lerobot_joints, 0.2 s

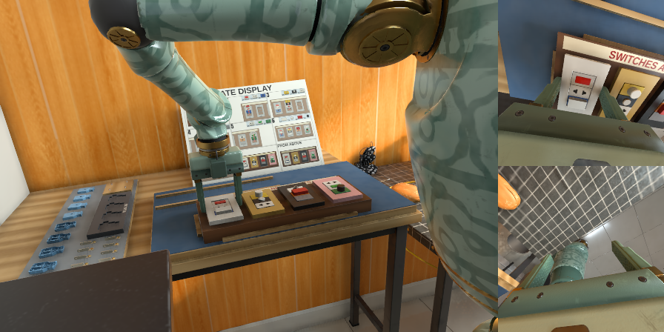R joints 74 47 -81 100 109 -105 85, 465 -242 113, 0 0 -100, 0 -100 0, 110. L joints 49 103 -82 115 99 -61 51, 246 523 68, 0 0 -100, 35 -94 0, 71. Torso joints 402. Base. Camera -437 348 408, 93 14 -34, 12 -99 -8
{"right_j1.pos": 74.1, "right_j2.pos": 47.3, "right_j3.pos": -80.9, "right_j4.pos": 100.3, "right_j5.pos": 108.5, "right_j6.pos": -104.8, "right_j7.pos": 85.3, "right_grip.pos": 100, "left_j1.pos": 48.7, "left_j2.pos": 103.2, "left_j3.pos": -82.3, "left_j4.pos": 114.6, "left_j5.pos": 99.3, "left_j6.pos": -61.1, "left_j7.pos": 51.4, "left_grip.pos": 64, "t1.pos": 401.6, "forward.pos": 0.0, "left.pos": 0.0, "turn_left.pos": 0.0}

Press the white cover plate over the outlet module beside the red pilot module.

{"right_j1.pos": 74.1, "right_j2.pos": 47.1, "right_j3.pos": -80.9, "right_j4.pos": 100.1, "right_j5.pos": 108.5, "right_j6.pos": -104.9, "right_j7.pos": 85.3, "right_grip.pos": 100, "left_j1.pos": 48.2, "left_j2.pos": 102.1, "left_j3.pos": -83.0, "left_j4.pos": 113.6, "left_j5.pos": 98.4, "left_j6.pos": -60.0, "left_j7.pos": 51.2, "left_grip.pos": 54, "t1.pos": 401.6, "forward.pos": 0.0, "left.pos": 0.1, "turn_left.pos": 0.0}
